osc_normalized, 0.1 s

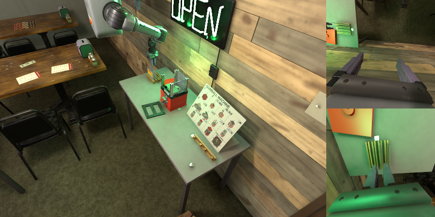R 371 80 911, 2 0 -100, -98 -20 -2, 19. L 395 506 1293, 0 0 -100, 0 100 0, 94. Base. Camera -184 -1399 1854, 29 66 -70, 91 -41 0

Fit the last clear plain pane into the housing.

[-0.005, 0.015, -0.032, 0.004, -0.004, -0.044, 0.60, 0.000, 0.000, 0.000, 0.000, 0.000, 0.000, -1.00, 0.000, 0.000, 0.000]
